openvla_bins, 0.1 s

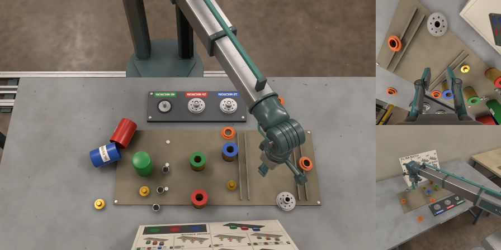R 238 124 1115, 1 42 91, -77 59 -26, 35. Base. Camera 1167, -2 -42 -91

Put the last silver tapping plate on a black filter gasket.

140 141 123 128 128 128 93 128 128 128
